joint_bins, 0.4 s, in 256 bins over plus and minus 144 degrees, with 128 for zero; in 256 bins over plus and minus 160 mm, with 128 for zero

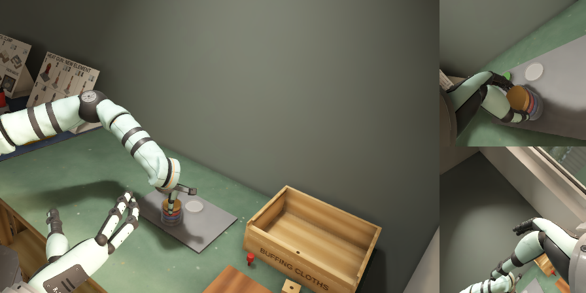R joints 28 63 37 128 -86 44 -114, 438 -258 407, 9 98 15, 96 -12 25, 81, tips 13 -10 103, 18 89 104, 3 90 105. L joints 120 41 -106 81 125 -115 173, 618 160 67, 0 0 -100, -28 -96 0, 55, tips 14 -7 105, 17 -74 106, 3 -74 105. Torso joints 133. Base. Camera 481 -625 693, 29 84 -46, 96 -27 10

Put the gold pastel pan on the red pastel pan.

128 128 128 128 128 128 128 255 128 128 128 128 128 128 128 128 128 122 139 136 143 104 142 99 126 127 128 128 128 128 128 128 127 128 129 128 128 128
